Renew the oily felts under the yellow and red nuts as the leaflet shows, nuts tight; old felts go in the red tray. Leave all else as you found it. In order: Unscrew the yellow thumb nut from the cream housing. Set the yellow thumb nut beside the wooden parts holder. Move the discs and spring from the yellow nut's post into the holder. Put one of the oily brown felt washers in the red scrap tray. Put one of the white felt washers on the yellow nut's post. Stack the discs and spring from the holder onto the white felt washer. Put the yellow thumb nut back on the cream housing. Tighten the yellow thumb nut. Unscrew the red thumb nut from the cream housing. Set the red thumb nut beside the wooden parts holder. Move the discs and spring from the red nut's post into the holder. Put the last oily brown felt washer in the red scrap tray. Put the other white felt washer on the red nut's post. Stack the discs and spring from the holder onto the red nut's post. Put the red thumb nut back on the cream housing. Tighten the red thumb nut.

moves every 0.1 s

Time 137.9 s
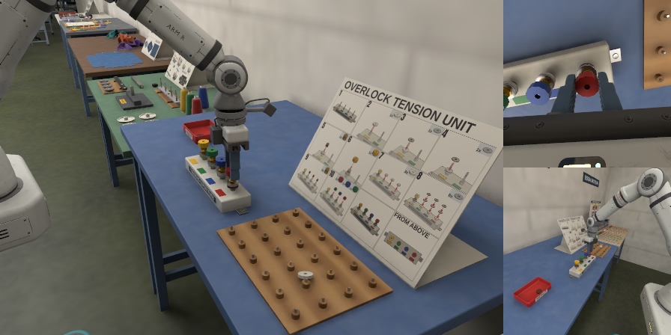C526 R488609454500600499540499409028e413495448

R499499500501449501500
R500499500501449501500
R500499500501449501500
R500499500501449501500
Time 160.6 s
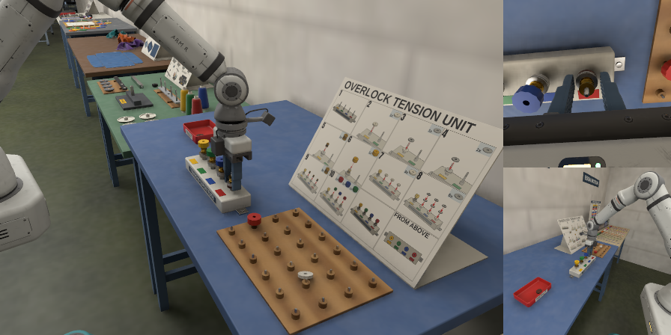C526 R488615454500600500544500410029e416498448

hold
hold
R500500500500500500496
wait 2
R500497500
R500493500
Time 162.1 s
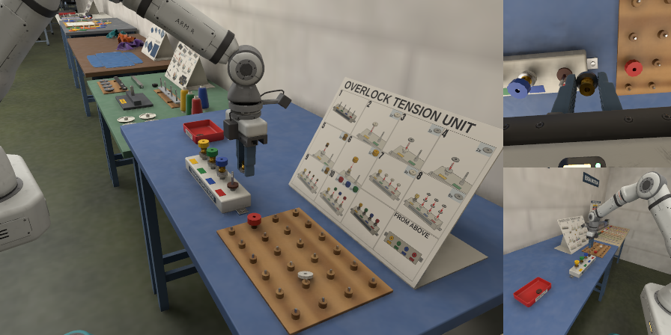C526 R497603445499600500544500410028e415497444

R533513469
R531519470
R525525476500500499500
R519529482
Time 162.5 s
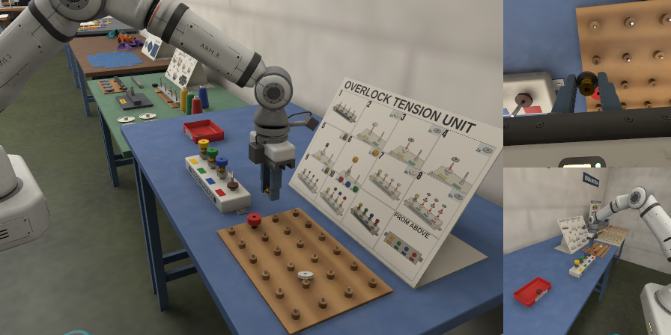C526 R510612433499600500544500410028e426509439

R511526489
R505520495
R501512499
R500507500
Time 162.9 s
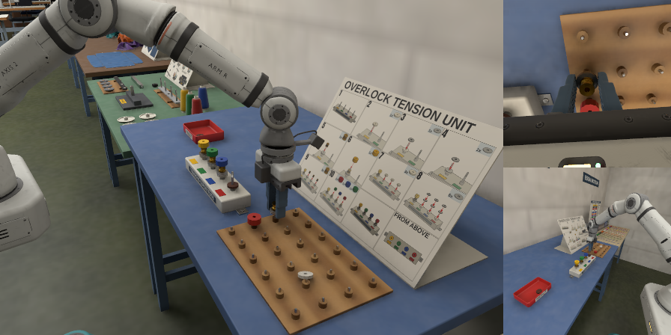C526 R512619431500600500544500410028e431515437

hold
hold
hold
R499503500
R499507500
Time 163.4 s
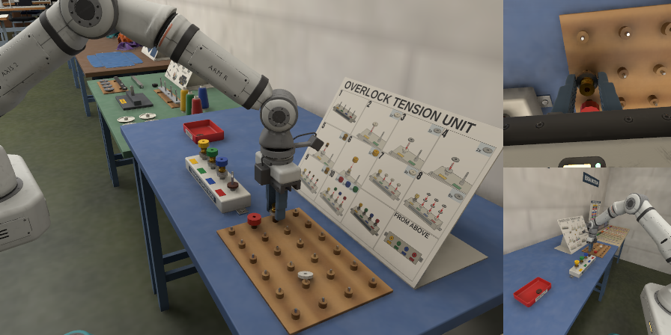C526 R512620431500600500544500410028e431516437

R500507500
R500505500
hold
hold
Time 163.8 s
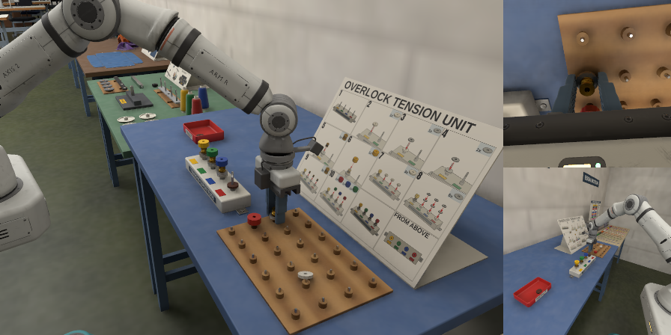C526 R512623431500600500544500410028e432517437

hold
R500500500500500500515
R500500500500500500510
hold
hold
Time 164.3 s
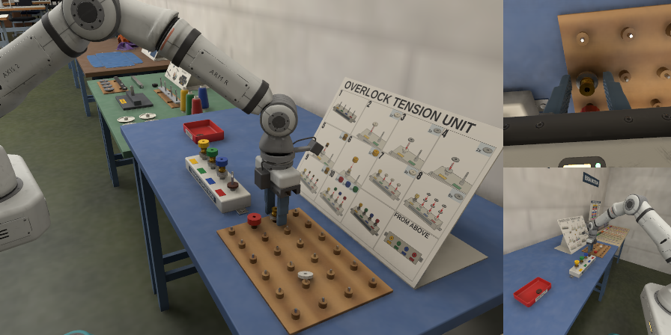C526 R512623432500600500544500410041e432517437

R500497500
R500492500
R499485500
R499480500
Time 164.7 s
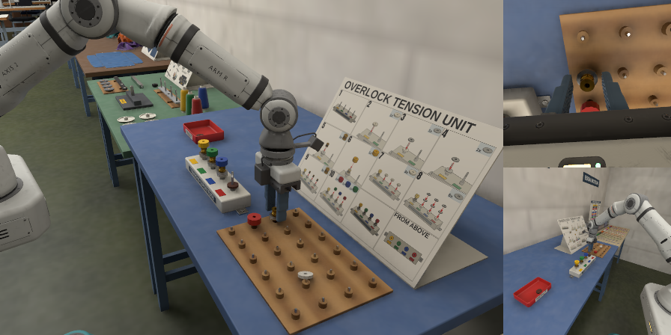C526 R512621432500600500544500410038e431515437

R495477504
R488477512
R478478522
R469478529
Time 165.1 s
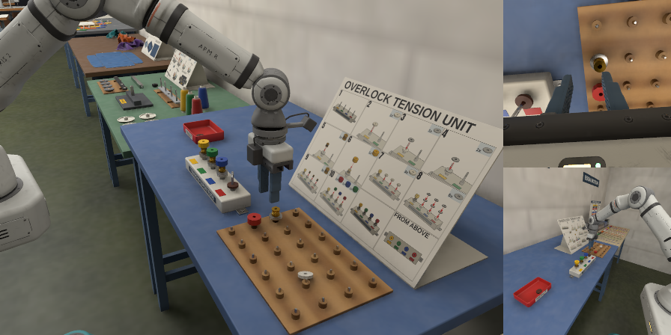C526 R507610437500600500544500410038e425507440

R465481533
R464484534
R468491530
R475498523
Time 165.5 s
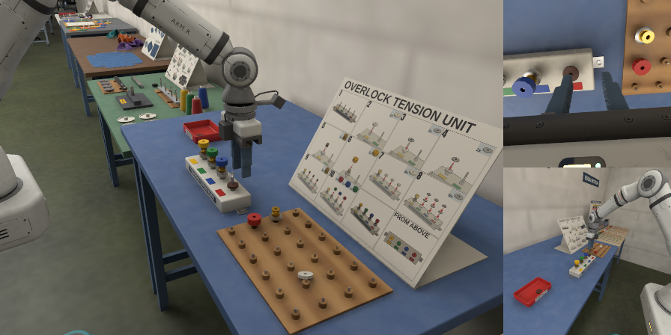C526 R492603451501600500544500410038e413495446

R485506514
R494513506
R498518501
R500519500
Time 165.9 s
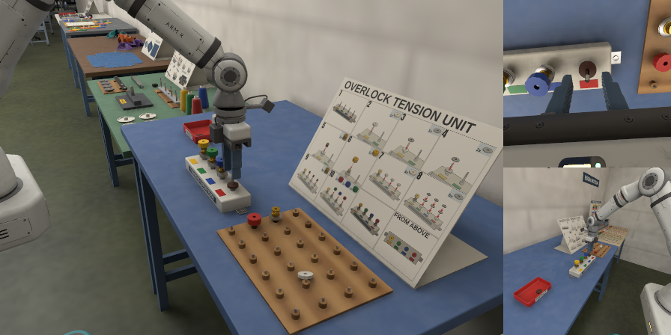C526 R488607454500600500544500410038e412495448

R500518500
R500515500
R500509500
R500504500
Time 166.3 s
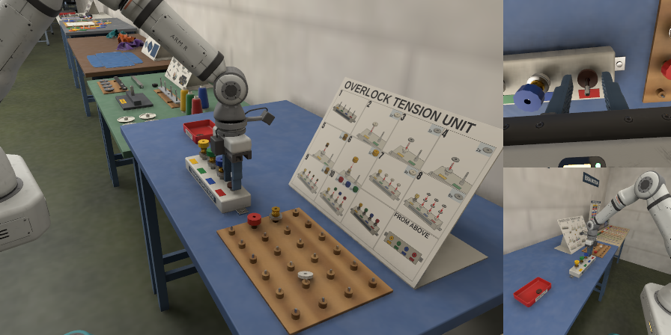C526 R488615454500600500544500410038e415498448

R500501500
hold
R500500499500500500484
hold
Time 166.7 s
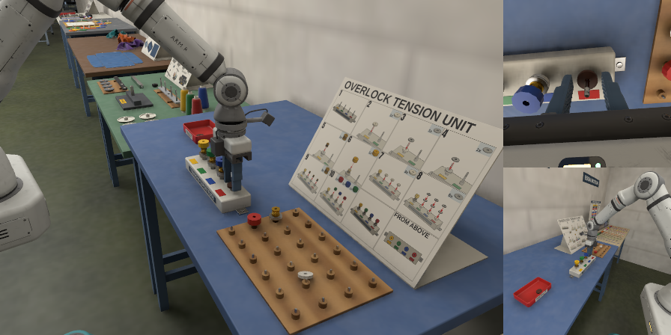C526 R488615454500600500544500410032e416498448

hold
hold
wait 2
R500497500500500500494
R499493500
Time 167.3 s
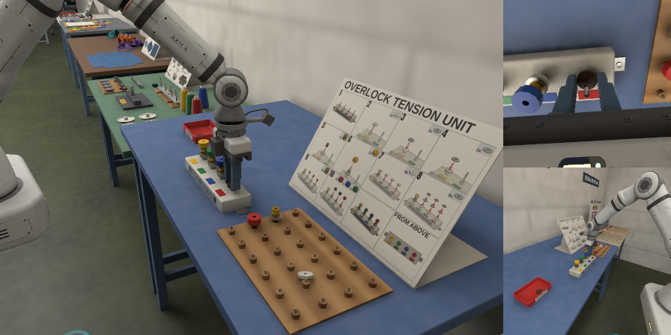C526 R488615454500600500544500410026e415498448

R500487500
R500483500
R500479500
R499477502
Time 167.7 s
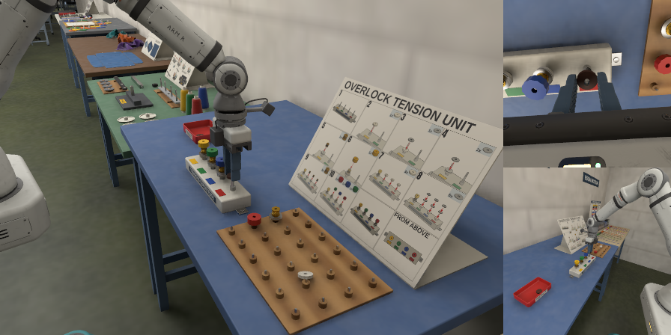C526 R488609454500600500544500410026e412495448

R497478512
R495480525
R492486539
R490492547
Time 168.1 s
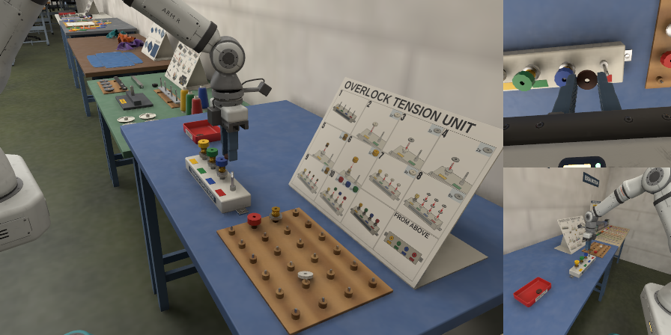C526 R486600462500600500544500410026e407492452

R489496551
R489499552
R488500552
R488502552
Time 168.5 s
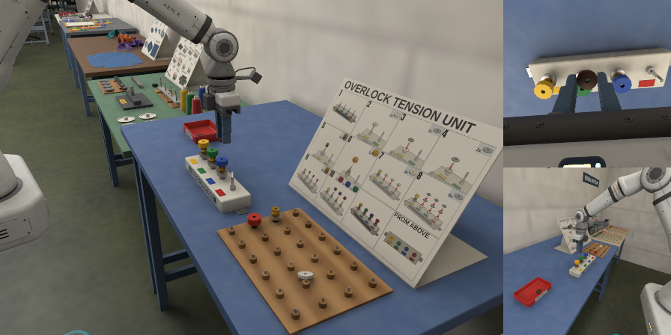C526 R481599487500600500544500410026e405492462

R489503552
R489504552
R489504552
R489505552500500500500
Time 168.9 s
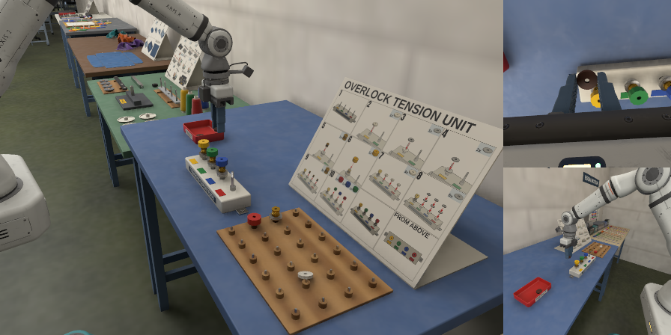C526 R476600510500600500544500410026e405495472

R489506551
R489508551
R489508551
R489509551
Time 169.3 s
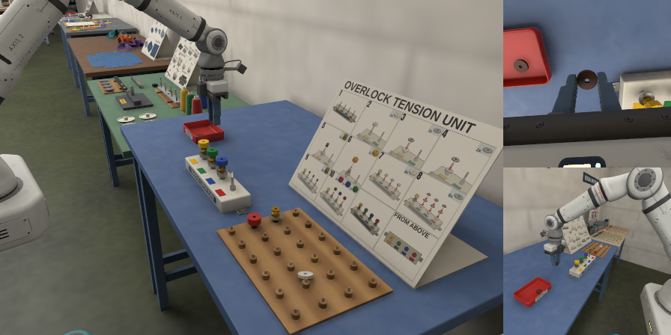C526 R471603530500600499544499410026e405501484

R489512551
R489514549
R490515543
R492515536
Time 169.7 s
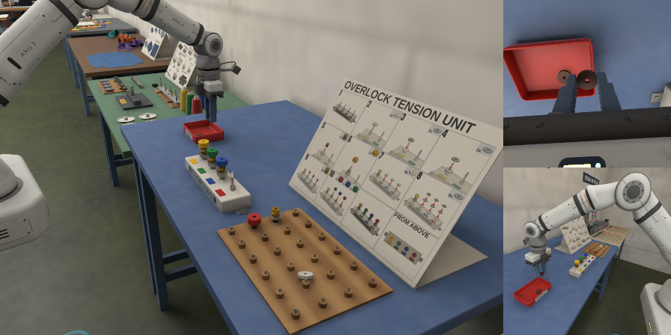C526 R466608551500600499544500410026e405510496

R495515524
R497514514
R499511505
R499509501
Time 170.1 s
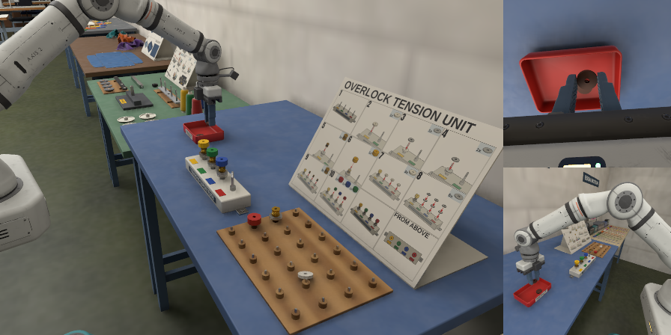C526 R464615561500600500544500410026e406515501

R500505500
hold
hold
hold
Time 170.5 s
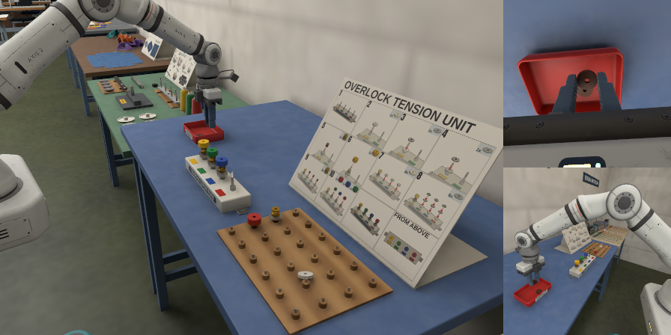C526 R464617561500600500544500410026e406516502

R500507500
R500514500
R500518500
R500516500
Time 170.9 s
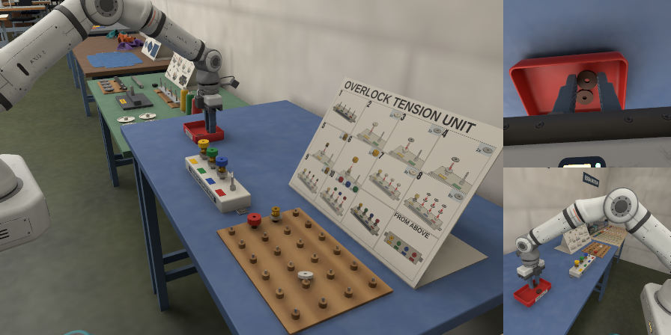C526 R464622561500600500544500410026e407518503

R499511499
R499506499
R500502500
hold
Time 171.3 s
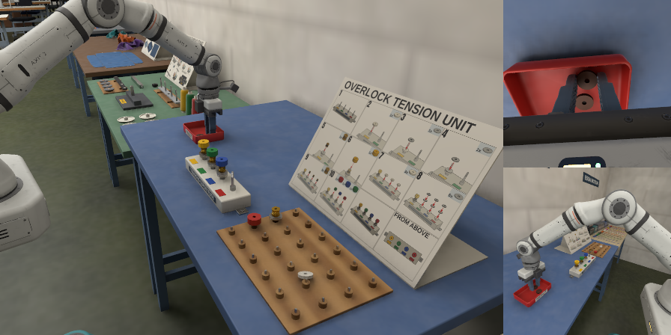C526 R464625561500600500544500410026e408520503

hold
hold
R500499500500500500515
R500500500500500500512
hold
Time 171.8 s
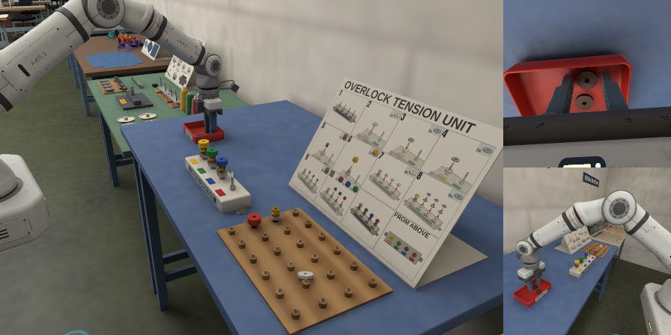C526 R464625561500600500544500410037e408520504

hold
R500496499
R500491499
R500484500
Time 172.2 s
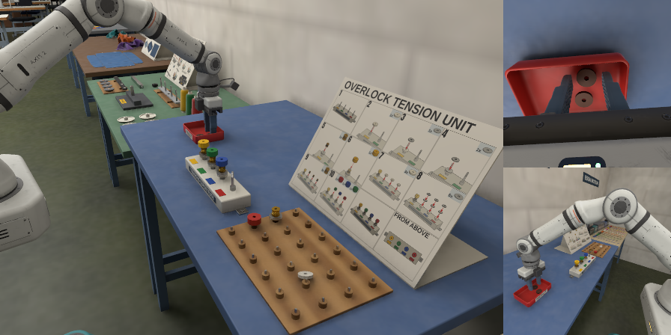C526 R464623561500600500544500410038e407519503

R499479500
R502477492500499500503
R507480479499497500500
R512484464498494500496
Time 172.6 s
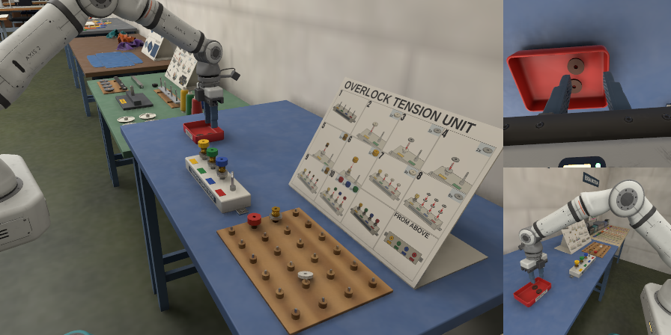C526 R466614557500600499546500411041e406514499

R516488453497492500500
R518489447496491500500
R518491445496491501500
R518493446496491501500
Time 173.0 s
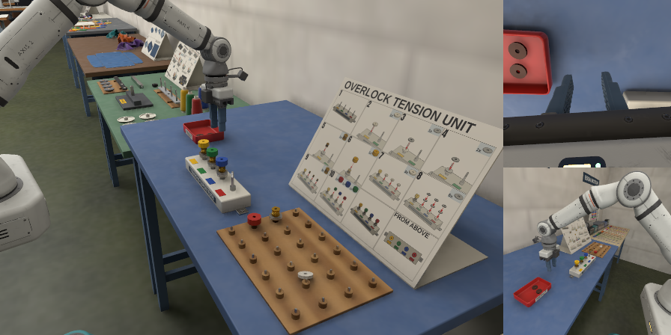C526 R474609532500600494558495419037e408506488

R518493446496491500500
R518494445496491500500
R518494445496491501500
R518495446496491501500
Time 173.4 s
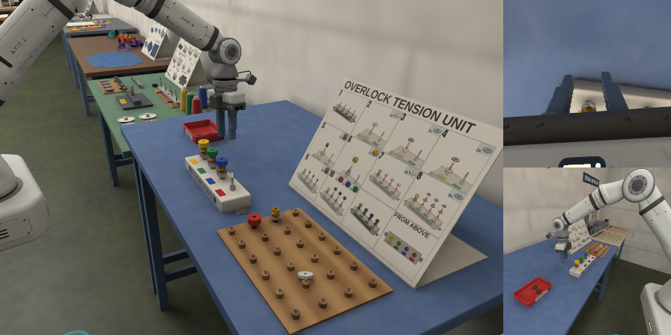C526 R481607511500599489568492427037e411502478

R518495446496491501500
R518496445496491501500
R518497445496491501500
R518497446496491501500
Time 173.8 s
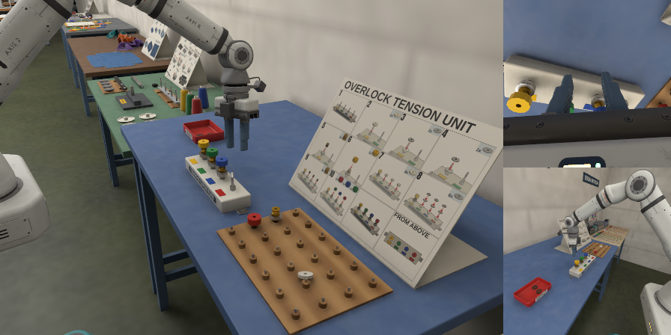C526 R490606484501599483579489439037e414501468

R518497445496491501500
R518497445496491501500
R519498445496491502500
R519499446496492502500
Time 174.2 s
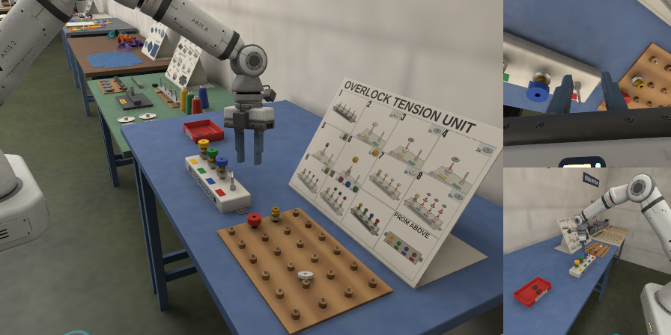C526 R499604460501598478586489451037e418502458

R519500446496492502500
R518500446496491502500
R518500445497491502500
R518501445497491502500
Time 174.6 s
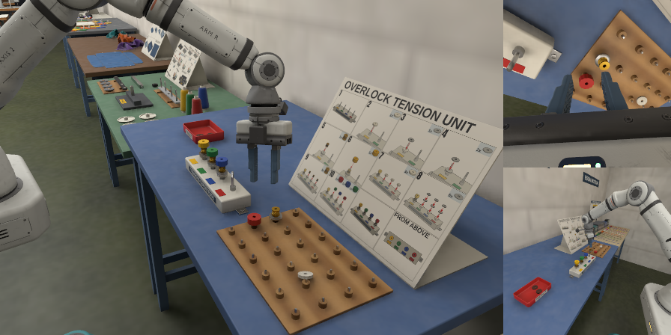C526 R507605436500596474592490463037e423505448

R518502445496491501500
R518503446496491502500
R519504446496492502500
R519507446496492502500
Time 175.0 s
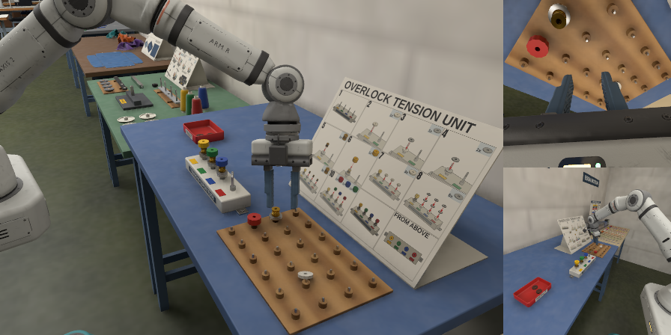C526 R515606412501595469597491476037e428512438

R518509446496491502500
R516512450496491503500
R514515457496492503500
R511517469496492502500
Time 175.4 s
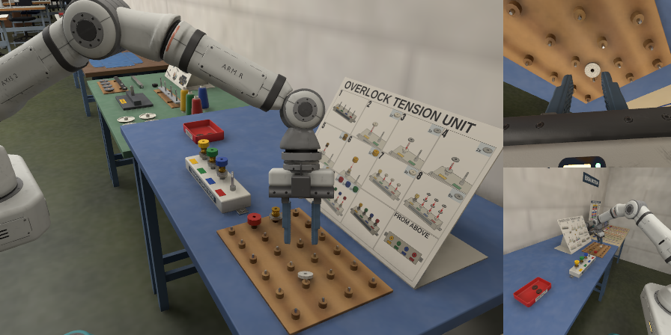C526 R521612392501593464599495489037e435523429

R507517482497493501500
R503514491498496501500
R501509497
R500504499
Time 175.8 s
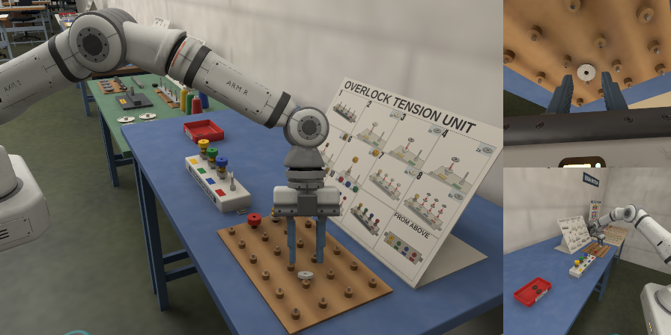C526 R523617388501592462600496494037e437528426

hold
hold
hold
R500507498501496502500
R500513495502493504500
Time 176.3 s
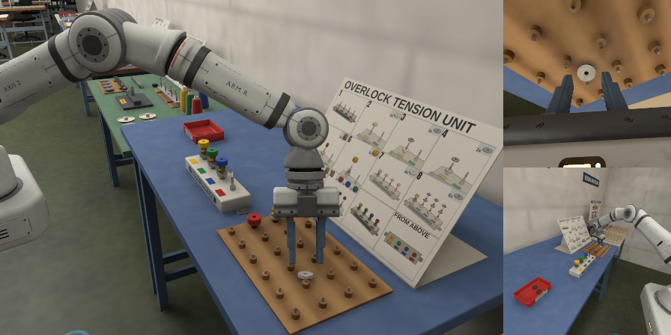C526 R523618388502592462600496495037e437529426

R500514494502496503500
R500511495501499501500
R499507497
hold
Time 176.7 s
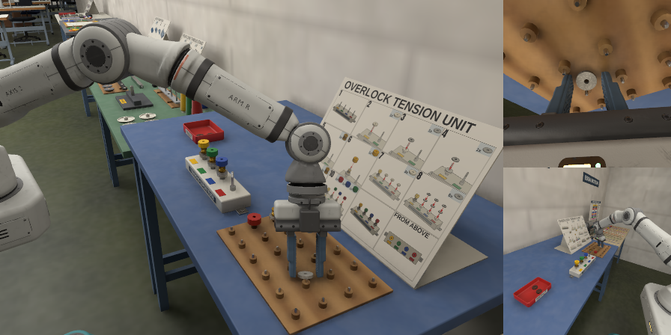C526 R523623386500593464600500500037e439533424

R500501499
R500500500
R500500500500500500463
hold
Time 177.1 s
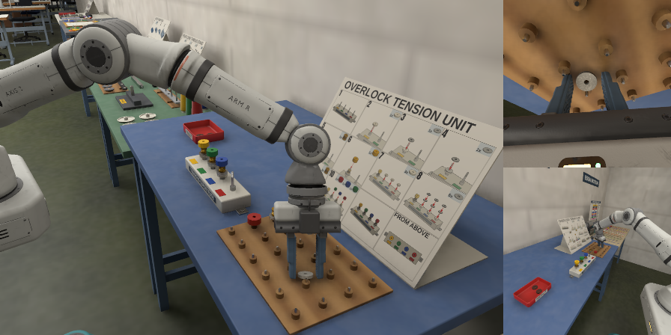C526 R523624386500593464600500500037e439533424

hold
hold
hold
hold
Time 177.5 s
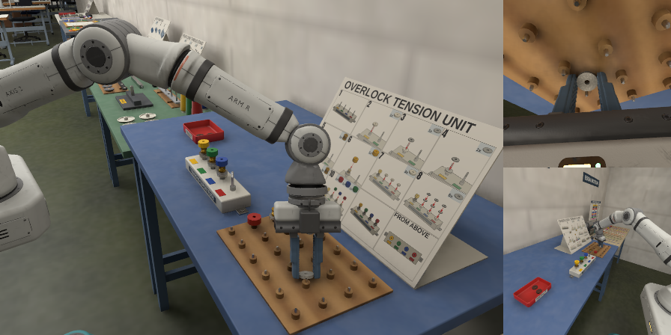C526 R523624386500593463600500500026e439533424

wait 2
R500497501
R500493503
R499487505
R498483508
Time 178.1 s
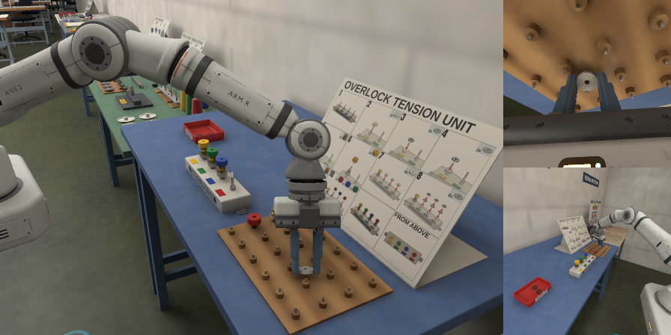C526 R523622387500593463600500500026e438531425

R494482515502505499500
R488484525504510497500
R482484535505514495500
R478485542506518494500
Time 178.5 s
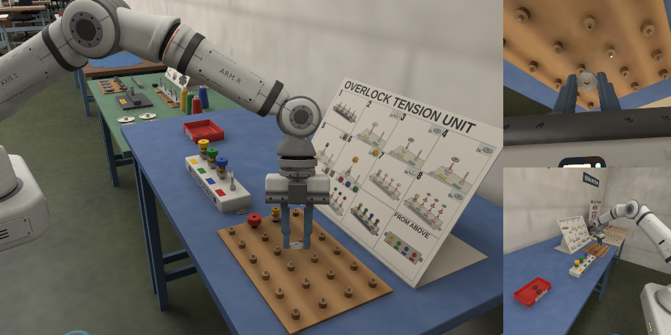C526 R519615395500594467599496490026e433521429

R476487545507520494500
R476488545507520495500
R476489545507520496500
R476490546508520496500
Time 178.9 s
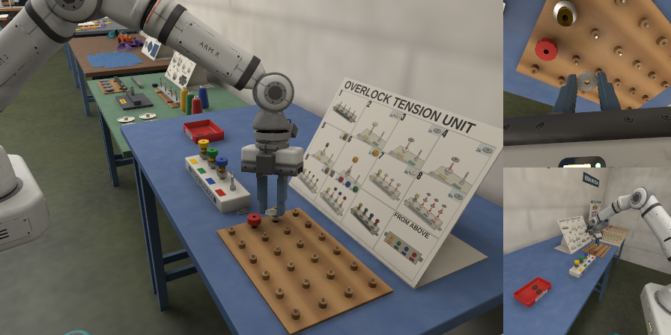C526 R509609414501597476592490462026e425508436

R476490547508520497500
R475490546507521497500
R475492546507521498500
R476493546507520498500
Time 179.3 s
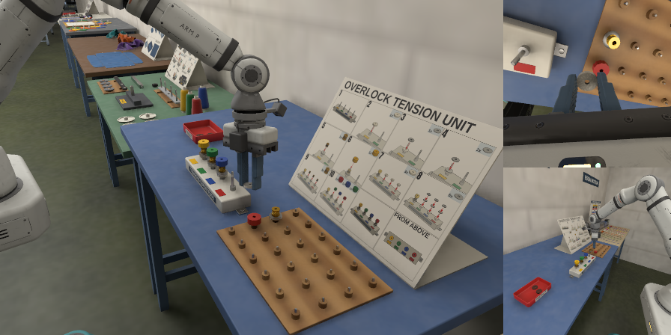C526 R498605434500599486575491434026e417499443

R479495541507520499500
R482497535507520499500
R487501526507517500500
R491504518505513500500
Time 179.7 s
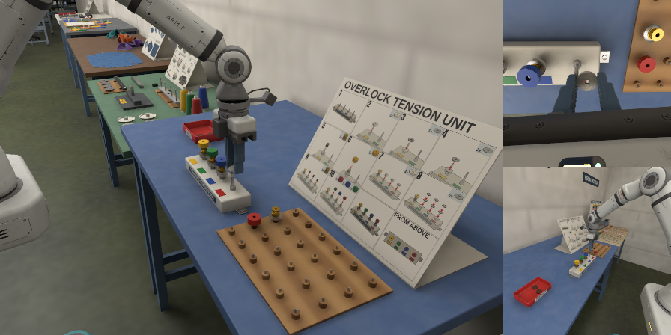C526 R489603451500600496552497415026e411494447

R496504509503507500500
R498504503
hold
hold
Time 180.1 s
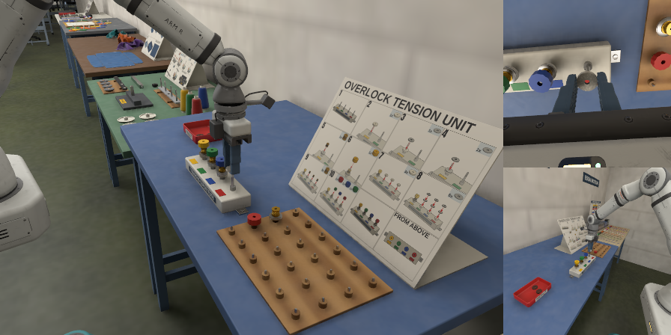C526 R488605455500600500544500410026e411494448

hold
R501501499
R501502499
R500503500
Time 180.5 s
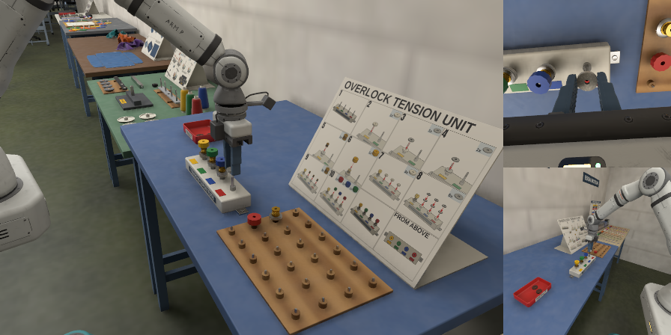C526 R488605454500600500545500410026e412494448

R500503500
R500503500
R500503500
hold
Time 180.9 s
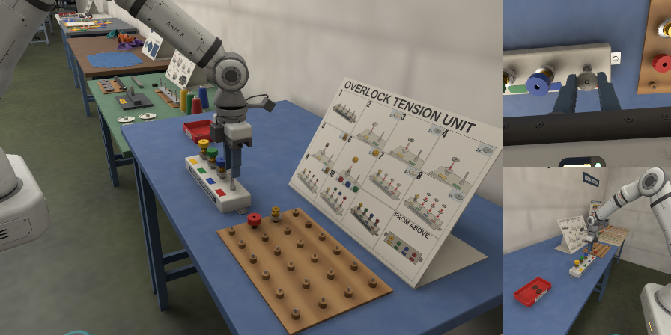C526 R488607454500600500545500410026e412495448

hold
hold
R500504500
R500508500
R500511500
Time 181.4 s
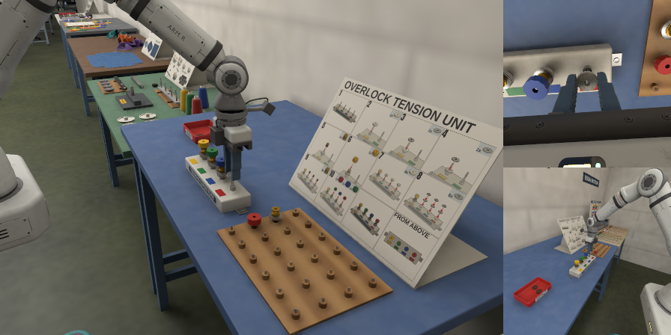C526 R488609455500600500545500410026e413496448

R500512500
R499513500
R500512500
R500508500
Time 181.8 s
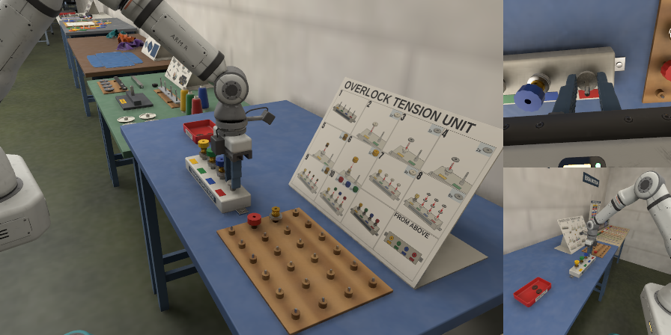C526 R488614455500600500545500410026e415498448

R500504500
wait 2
R500500500
hold
R500500500500500500515
R500500500500500500512
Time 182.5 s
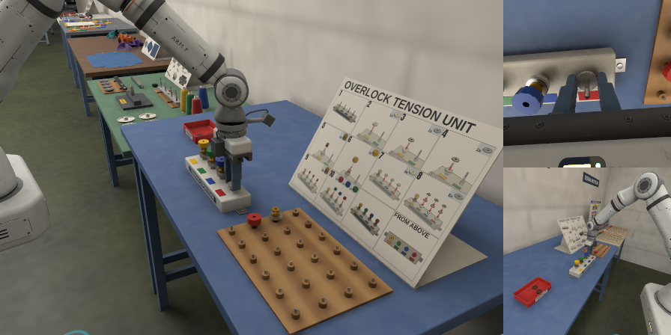C526 R488615455500600500545500410026e416498448

hold
hold
R500498499
R500492499
